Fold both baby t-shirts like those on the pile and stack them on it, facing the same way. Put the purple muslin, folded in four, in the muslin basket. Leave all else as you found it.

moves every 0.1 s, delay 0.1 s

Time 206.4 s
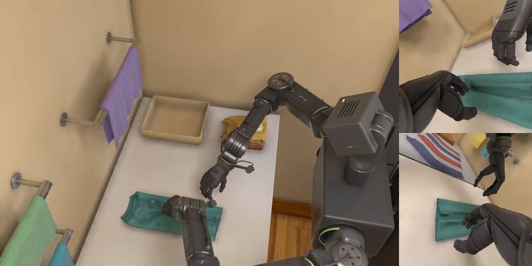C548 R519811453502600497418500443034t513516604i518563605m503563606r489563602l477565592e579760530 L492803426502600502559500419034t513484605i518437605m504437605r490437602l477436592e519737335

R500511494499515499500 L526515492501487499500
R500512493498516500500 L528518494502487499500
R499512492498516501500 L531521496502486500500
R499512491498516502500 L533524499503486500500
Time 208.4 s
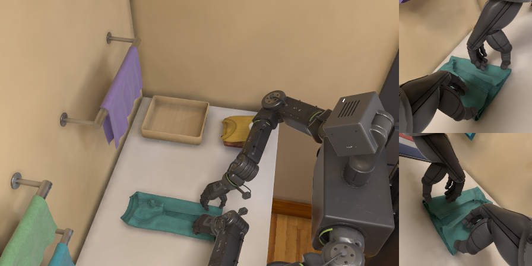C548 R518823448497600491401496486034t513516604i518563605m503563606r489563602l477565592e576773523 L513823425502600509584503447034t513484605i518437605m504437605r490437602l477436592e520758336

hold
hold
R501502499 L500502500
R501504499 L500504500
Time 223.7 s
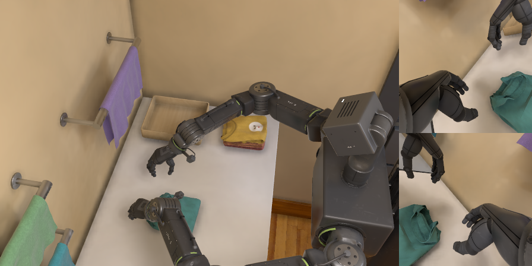C548 R472801468494599491401493486040t513513605i518566605m503566605r490566603l477568592e561758518 L463802426499599511585507447040t513487605i518434605m503434605r489434602l477432592e517745342

R516506478503503496500 L501491482498500501500
R521509470504504495500 L500488476497499502500
R521510469504504495500 L500487476497499502500
R519511472504505495500 L500488477497499502500
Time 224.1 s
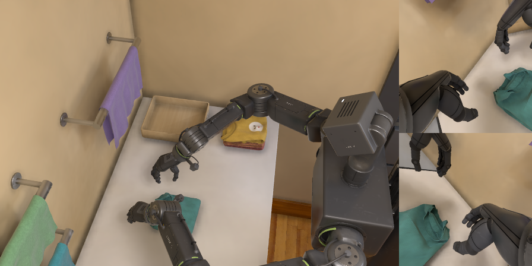C548 R478804460499600495400499491040t513513605i518566605m503566605r490566603l477568592e559760516 L463798419497600508585507448040t513487605i518434605m503434605r489434602l477432592e518743337

R518511475503505495500 L501488479497499502500e504491487
R516512478504505494500 L501488480497499502500e504490488
R514512480503504495500 L501489481497499502500
R512513483503504495500 L501489481
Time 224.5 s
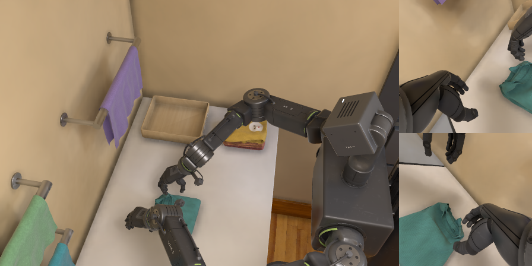C548 R484809452505600499400505497040t513513605i518566605m503566605r490566603l477568592e555761511 L462794412494600505585507449040t513487605i518434605m503434605r489434602l477432592e520740331

R511515485501503496500 L501489482
R511517487500503497500e494505491 L502489483
R510518488500502497500e495502493 L502489484
R509518490500502497500e494498493 L502490485
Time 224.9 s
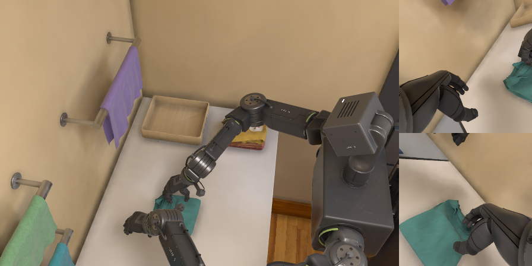C548 R488815447510600500400510501040t513513605i518566605m503566605r490566603l477568592e553763508 L463791406494600504586508449040t513487605i518434605m503434605r489434602l477432592e522738326

R508517491500503497500e493498492 L502491486
R506514493500503497500e494501492 L502492487
R503511495500503498500 L502492488
R497508497 L503493489499501500500
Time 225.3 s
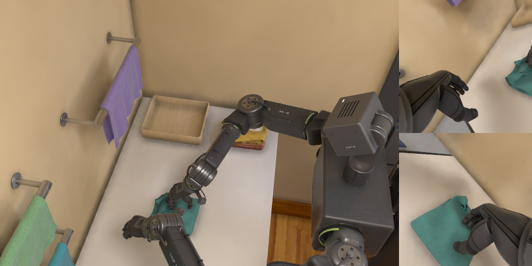C548 R490820445513599500401513504040t513513605i518566605m503566605r490566603l477568592e551763506 L463788401494600504586507449040t513487605i518434605m503434605r489434602l477432592e524737322

R492505499500501499500 L503494490499502500500
R486503502 L503495491500502500500
R483501503 L503496493500503500500
R483497503
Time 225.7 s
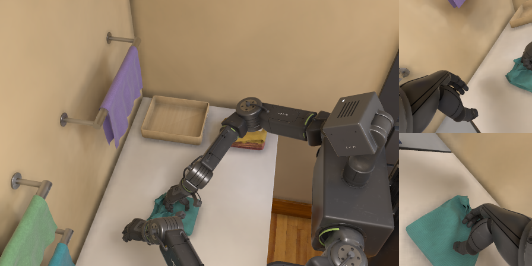C548 R486822445514599499401515505040t513513605i518565605m503566605r490566603l477568592e550764503 L464786398494600504584507447040t513487605i518434605m503434605r489434602l477432592e526737319

R486494504
R488491503
R489490503
R490491502
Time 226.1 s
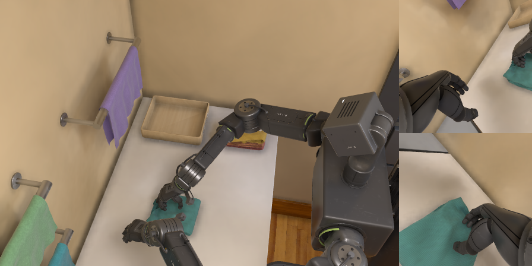C548 R480819446514599499401514505040t513513605i518565605m503566605r490566603l477568592e548763501 L464786397494600504584507446040t513487605i518434605m503434605r489434602l477432592e526737319

R490493503
R489495503
R488496503500500501500
R488498503500500502500
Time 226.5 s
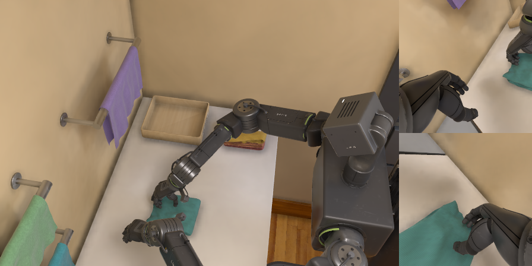C548 R476818446514599499401514505040t513513605i518565605m503566605r490566603l477568592e547762500 L464786397494600504584507446040t513487605i518434605m503434605r489434602l477432592e526737319

R487501503500500503500
R487504503500500504500
R486505503500500504500
R486505503500500504500
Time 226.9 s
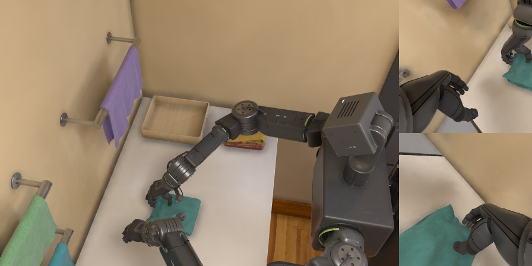C548 R471819447511599499401511505040t513513605i518565605m503566605r490566603l477568592e546763498 L464786397494600504584507446040t513487605i518434605m503434605r489434602l477432592e526737319

R485504504500500504500
R485502504501500505500
R484500504501500506500
R486499504500500506500
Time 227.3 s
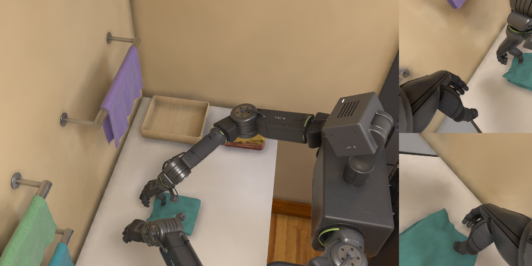C548 R465820448506600500400506504040t513513605i518565605m503566605r490566603l477568592e545764495 L464786397494600504584507446040t513487605i518434605m503434605r489434602l477432592e526737319

R488499504500499506500
R493497504500496505500
R498494504500492503500
R503491505500489501500
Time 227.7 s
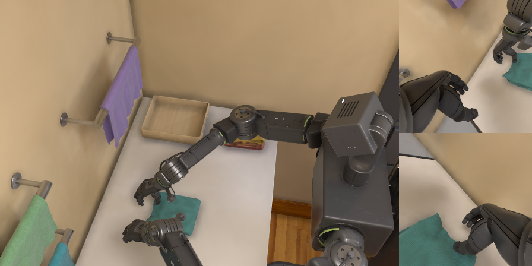C548 R461819450500600500400500500040t513513605i518565605m503566605r490566603l477568592e545764495 L464786397494600504584507446040t513487605i518434605m503434605r489434602l477432592e526737319

R505487508500488500500
R507483510500488500500
R509480512500488500500
R511477514500487500500
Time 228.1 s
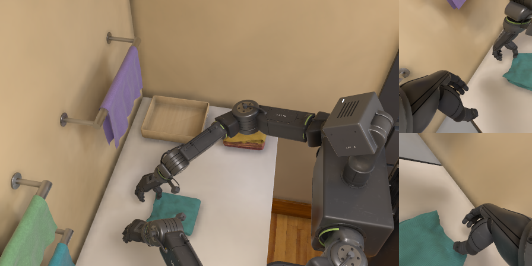C548 R463814453500600500401500485040t513513605i518565605m503566605r490566603l477568592e547761501 L464786397494600504584507446040t513487605i518434605m503434605r489434602l477432592e526737319

R513474515500487500500
R515471517500487500500
R517471517499488500500
R512478512499492499500
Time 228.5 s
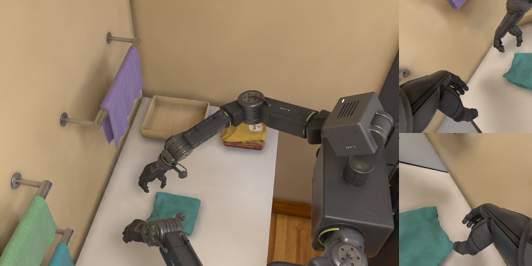C548 R468805459499600500405499470040t513513605i518565605m503566605r490566603l477568592e552757509 L464786397494600504584507446040t513487605i518434605m503434605r489434602l477432592e526737319

R507488506
R503496501500499499500
hold
hold
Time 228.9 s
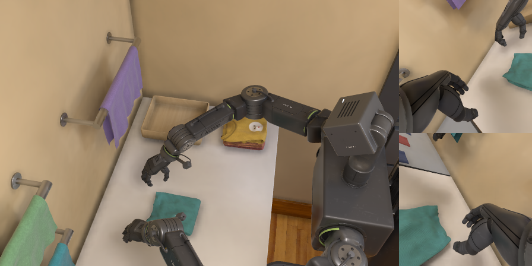C548 R469802460500600500406500467040t513513605i518565605m503566605r490566603l477568592e553756511 L464786397494600504584507446040t513487605i518434605m503434605r489434602l477432592e526737319

hold
hold
hold
R501500501
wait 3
R503498499500497500500t500499500i500501500l500501500
R506497498501493500500
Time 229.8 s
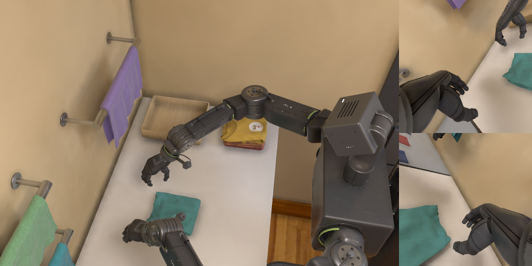C548 R469802460500600500406500466040t513513605i518566605m503566605r490566603l477568592e553756511 L464786397494600504584507446040t513487605i518434605m503434605r489434602l477432592e526737319

R508496497501491500500
R509495497501489500500
R509495497501489499500
R510495497501488499500
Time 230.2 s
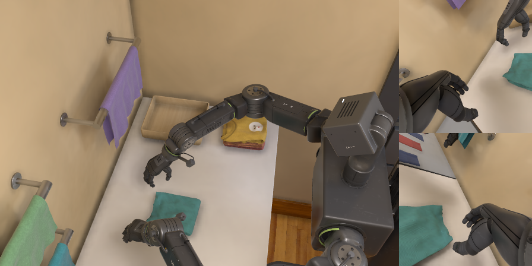C548 R472801459500600501411501455041t513512605i518566605m503566605r490566603l477568592e554756512 L464786397494600504584507446040t513487605i518434605m503434605r489434602l477432592e526737319

R510495497501487499500
R510496496501487499500
R511496496501486499500e500496501
R511496496501486499500
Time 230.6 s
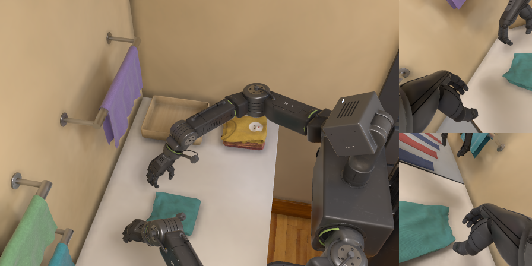C548 R475800458501600503419503441041t513512605i518566605m503566605r490566603l477568592e555755513 L464786397494600504584507446040t513487605i518434605m503434605r489434602l477432592e526737319

R512496496501485499500
R512496496501485498500
R512497496501484498500
R512497496501484498500
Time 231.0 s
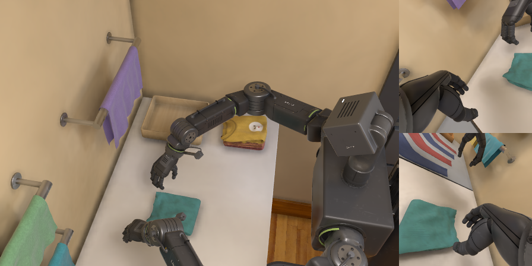C548 R479798457502600505431505427041t513512605i518566605m503566605r490566603l477569592e555754513 L464786397494600504584507446040t513487605i518434605m503434605r489434602l477432592e526737319

R512498495501483499500
R512497495501483499500
R512498495501483499500
R512498496501483499500
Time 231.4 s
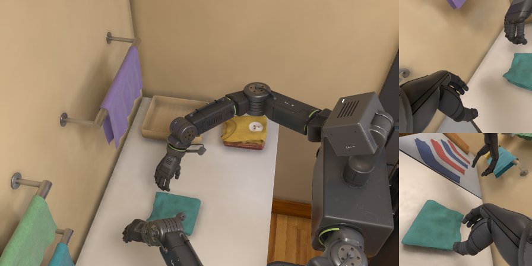C548 R483798455502600507448507415041t513512605i518566605m503566605r490566603l477569592e555755513 L464786397494600504584507446040t513487605i518434605m503434605r489434602l477432592e526737319

R512498495502482499500
R513498495502482498500
R513499495502481498500
R513499495502481498500e495499494
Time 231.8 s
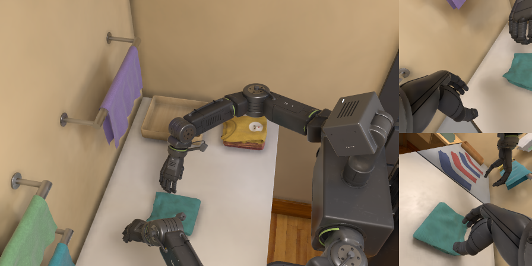C548 R487797454502600509468509406041t513512605i518566605m503566605r490566603l477569592e554755512 L464786397494600504584507446040t513487605i518434605m503434605r489434602l477432592e526737319

R512500494503481499500e494493494
R512500494504480500500e493488494
R513500493506480501500e491484493
R513501492507479502500e492484493
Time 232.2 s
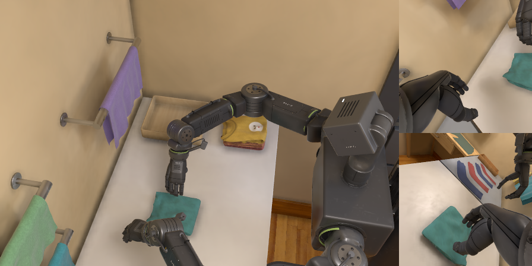C548 R491798452499599514492514401041t513512605i518566605m503566605r490566603l477569592e552752510 L464786397494600504584507446040t513487605i518434605m503434605r489434602l477432592e526737319

R513503491507479502500e492484492
R513504491507479502500e493484492
R513505491507479502500e490484489
R513505490507479502500e491484489
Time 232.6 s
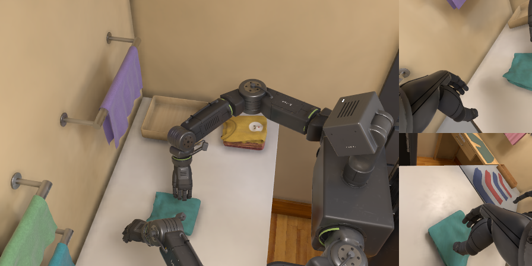C548 R495799449492597521517523404041t513512605i518566605m503566605r490566603l477569592e549746508 L464786397494600504584507446040t513487605i518434605m503434605r489434602l477432592e526736319

R513506490507479502500e491484488 Le499500502
R512507490507479502500e491485487
R511508491508479502500e491484485
R510508491507480502500e491483484
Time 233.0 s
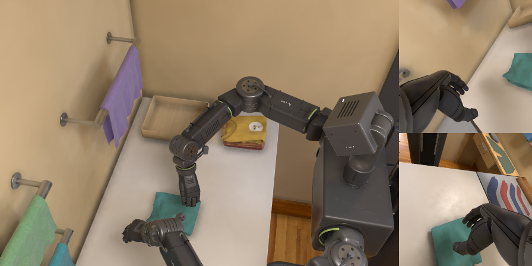C548 R499802446483595527540532414041t513512605i518566605m503566605r490566603l477569592e546740503 L464786397494600504584507446040t513487605i518434605m503434605r489434602l477432592e526736319

R509508492507480502500e491484483
R508507493507480503500e492485484
R507507494507480502500
R507508495507481502500
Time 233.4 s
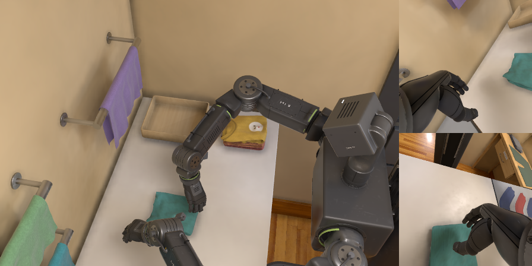C548 R501805443473592529558540429041t513512605i518566605m503566605r490566603l477569592e544735498 L464786397494600504584507446040t513487605i518434605m503434605r489434602l477432592e526736319

R505507496505482502500
R504508498503483502500e496498492
R504508499502484501500e496495491
R504508499501485501500e497496493
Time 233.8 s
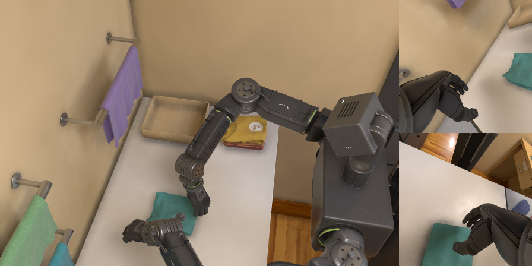C548 R502807442465590527571545445041t513512605i518566605m503566605r490566603l477569592e542734495 L464786397494600504584507446040t513487605i518434605m503434605r489434602l477432592e526736319

R504508499500486501500e497499494
R503508499500486501500e497503495
R502509499500486501500
R502509500501487501500
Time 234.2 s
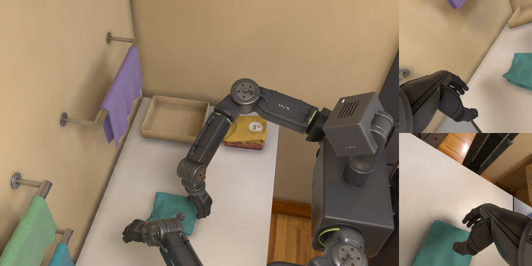C548 R502811441460589521579545459041t513512605i518566605m503566605r490566603l477569592e542734494 L464786397494600504584507446040t513487605i518434605m503434605r489434602l477432592e526736319

R503509500501488501500
R503509500500488501500
R502508500500489501500
R501508501500489501500
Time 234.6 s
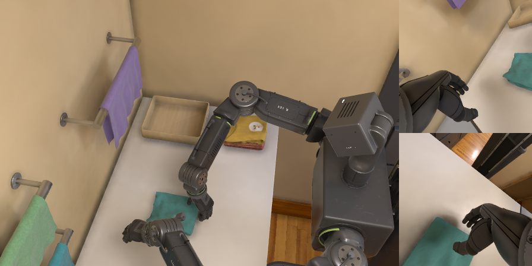C548 R503814441456589515584546471041t513512605i518566605m503566605r490566603l477569592e541736493 L464786397494600504584507446040t513487605i518434605m503434605r489434602l477432592e526736319

R501507501500490501500
R502507501500491500500
R502504500500494500500
hold
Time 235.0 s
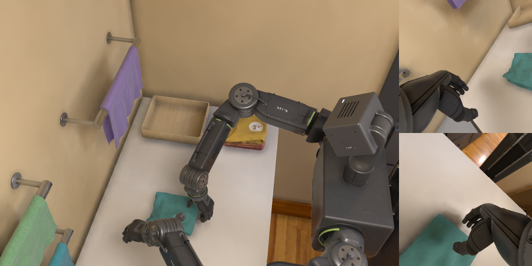C548 R503817441454588510586547480041t513512605i518566605m503566605r490566603l477569592e541738493 L464786397494600504584507446040t513487605i518434605m503434605r489434602l477432592e526736319

R501500500
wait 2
R499502501500500498500
R497505501499500495500
R496508500498500492500e494508488
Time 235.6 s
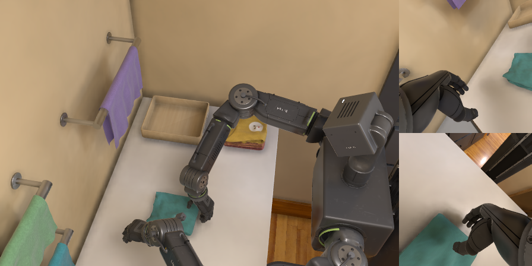C548 R502817441455589510587546481041t513512605i518566605m503566605r490566603l477569592e541739492 L464786397494600504584507446040t513487605i518434605m503434605r489434602l477432592e526736319

R495510500498500490500e493506484
R495510500497500489500e493510484
R495511500497500488500e493514483
R496511500497501489500e495516485
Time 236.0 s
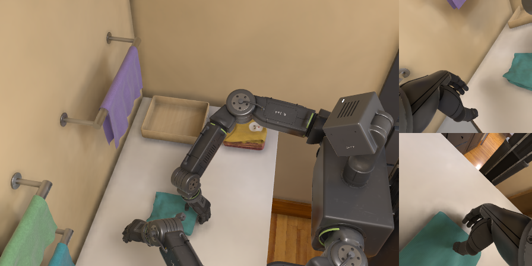C548 R501821441467594507592534480041t513512605i518566605m503566605r490566603l477569592e539742487 L464786397494600504584507446040t513487605i518434605m503434605r489434602l477432592e526736319

R497511500498501491500e494513483
R498510500499500494500e497509487
R499509500e496507488
R500507500500500498500e498507492
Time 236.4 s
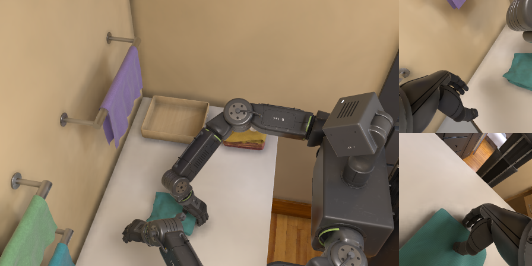C548 R499825440478597505595523479041t513512605i518566605m503566605r490566603l477569592e537745482 L464786397494600504584507446040t513487605i518434605m503434605r489434602l477432592e526736319

R500506500e499506494
R501504501499500499500e499504496
Re499502497
R501500500
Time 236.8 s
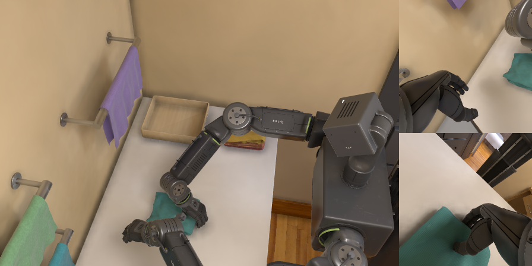C548 R499827440479598505595521479041t513512605i518566605m503566605r490566603l477569592e537746481 L464786397494600504584507446040t513487605i518434605m503434605r489434602l477432592e526736319

hold
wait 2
R501500501t500505500i500495500m500496500r500494500l500496500
R501501501
Rt500505500i500495500m500496501r500494499l500496500
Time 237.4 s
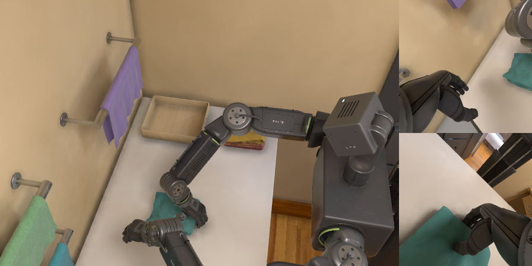C548 R499827440479598505595521479037t513514605i518564605m503564605r490563603l477566592e537746481 L464786397494600504584507446040t513487605i518434605m503434605r489434602l477432592e526736319

R501501500t500505500i500495500m500496501r500494499l500496500
R500501500i500495500m500495500r500494500l500496500
R500502500t500505500i500495500m500494500l500496500
Rt500506500i500495500m500494500r500495500l500495500
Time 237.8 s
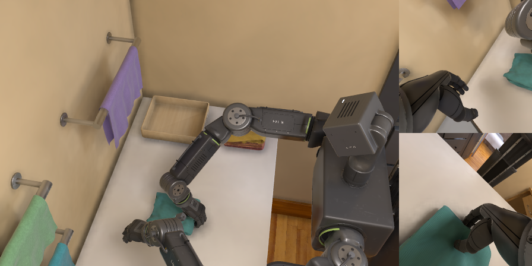C548 R499828440479598505595521479029t513517605i518558605m503559605r490556602l477561592e537747481 L464786397494600504584507446040t513487605i518434605m503434605r489434602l477432592e526736319

R500501501501500501500t500506500i500495500m500495500r500495500l500495500
R499501501t500507500i500495500m500494500r500495500l500495500
R499502501t500508499i500494500m500494500r500495500l500494500
R499502501500500501500t500509499i500494500m500494500r500495500l500494500
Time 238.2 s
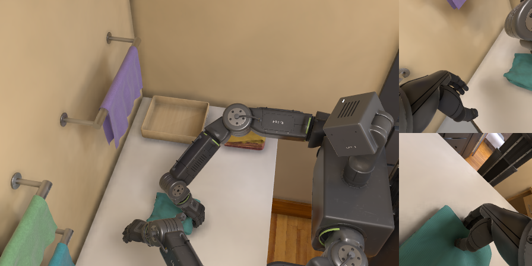C548 R498828440478597505595522479020t513519605i518552606m503552606r490550602l477555592e537747480 L464786397494600504584507446040t513487605i518434605m503434605r489434602l477432592e526736319

R499502502t499504499i500494500m500494500r500494500l500494500
R498502502i500493499m500494499r500494500l500494500
R498502502i500493499m500494499r500494500l500494500
R497502502500500501500i499494499m500494499r500494499l501494500
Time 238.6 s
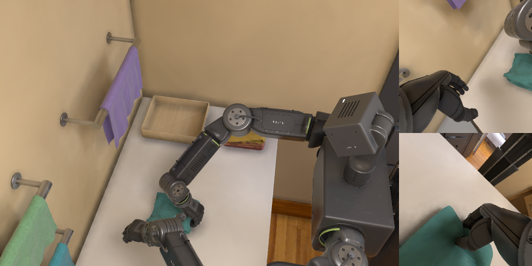C548 R498828440478597505595523479011t513521605i518545606m503545606r489544603l476547592e537747480 L464786397494600504584507446040t513487605i518434605m503434605r489434602l477432592e526736319

R497502502i499495499m500494500l501494500
R496502502i500495499
R496502502t501516496i499493497m501496497r500498500l500497499
Rt503529490i498487494m501493496
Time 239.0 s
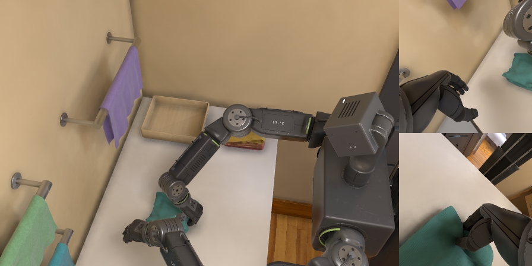C548 R496828441477597506595524479006t512521605i518540605m503540606r489539602l477541592e536747480 L464786397494600504584507446040t513487605i518434605m503434605r489434602l477432592e526736319

Rt505538483i498484491m501491494
hold
Ri497484491m501490494
R501502501500500500500t504534483i497483490m501489494
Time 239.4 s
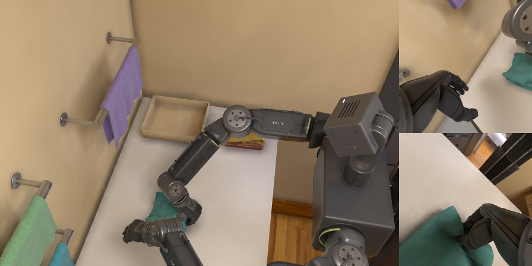C548 R496828441476597506595524479000t513527604i518539604m503540605r489538602l477540591e536747480 L464786397494600504584507446040t513487605i518434605m503434605r489434602l477432592e526736319

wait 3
Ri497483491
hold
hold
R500499501500500502500t505535483i497482490
R499496501501500504500
R498492502501500506500
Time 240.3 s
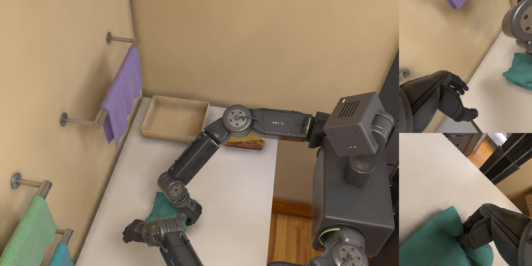C548 R496827441475597506594526479000t512527604i518539605m503540606r489538602l477540591e537746480 L464786397494600504584507446040t513487605i518434605m503434605r489434602l477432592e526736319

R498488502502500507500
R498484501502500508500t505535482
R498481501502500509500
R498478501502500510500
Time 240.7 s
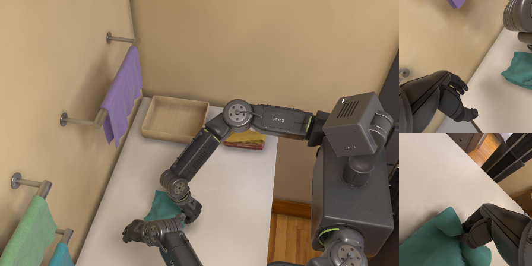C548 R494823441467594508592534480000t513528604i518540605m503540606r489538602l477540591e537741483 L464786397494600504584507446040t513487605i518434605m503434605r489434602l477432592e526736319

R499476502502501509500e504477507
R499473501502501509500e504475505
R498470502502502509500e505474505
R498468501502502509500
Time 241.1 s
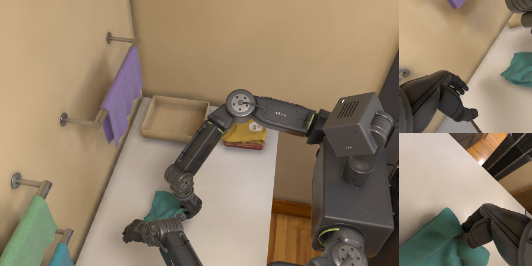C548 R493815442456589511587545480000t513529604i518540605m503539605r489538602l477540591e539732486 L464786397494600504584507446040t513487605i518434605m503434605r489434602l477432592e526736319

R499466501502502508500
R500466501502503507500
R501467501501505506500
R502468502501507503500e506481502
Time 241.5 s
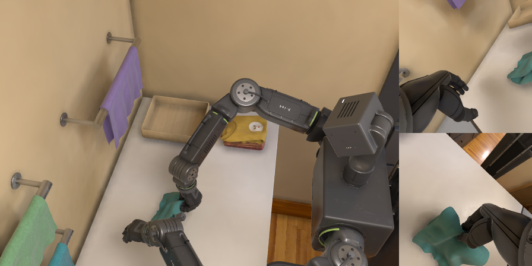C548 R492803442448584514581554478000t513529604i518540605m503539605r489538602l477540591e541724488 L464786397494600504584507446040t513487605i518434605m503434605r489434602l477432592e526736319

R503469502500509501500e506481501
R505471503500509500500
R506472504500509500500
R506474504500508500500
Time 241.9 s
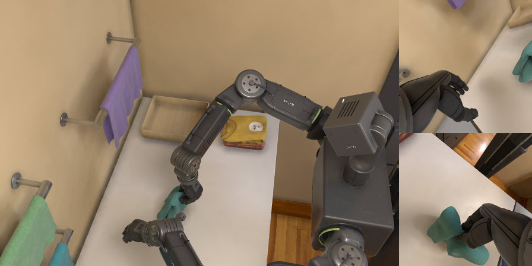C548 R493792443448583520578556470000t513529604i518540605m503539605r489538602l477540591e544717489 L464786397494600504584507446040t513487605i518434605m503434605r489434602l477432592e526736319

R506476505500508500500
R506479504500507500500
R506481504500506500500
R504487503
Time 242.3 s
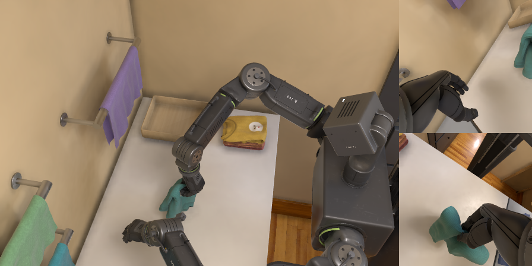C548 R495784444450583524574556463000t513529604i518540605m503539605r489538602l477540591e546713491 L464786397494600504584507446040t513487605i518434605m503434605r489434602l477432592e526736319

R503494501500502500500
hold
hold
hold
